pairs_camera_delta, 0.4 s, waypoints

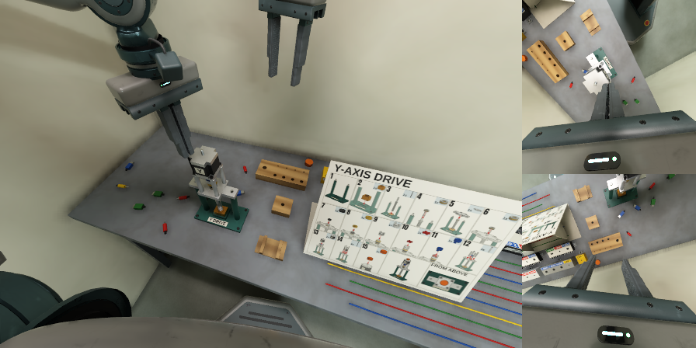R 56 -242 475, -1 64 76, -73 -53 44, 60. L -165 -53 424, 0 64 76, -65 58 -49, 3. Base. Head 9 50. Camera 1398, 0 -64 -77

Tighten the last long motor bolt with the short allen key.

R: position x=+0 y=+0 z=+0 | L: position x=+0 y=+3 z=+5 rotation rx=+0.0 ry=-4.5 rz=-5.4 grip=-3 | base forward=+0 left=+0 turn_left=+0.0 | head pan=+0.0 tilt=-0.1
